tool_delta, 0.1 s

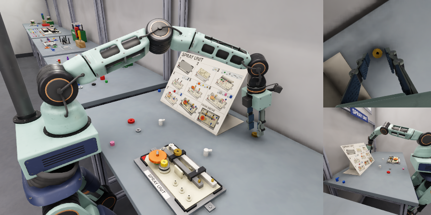R 384 482 717, 21 98 6, 32 -1 -95, 43. Base. Camera 525, -1 47 88, 100 1 0

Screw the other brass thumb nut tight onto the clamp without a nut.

R499501513500500500500 B500500500
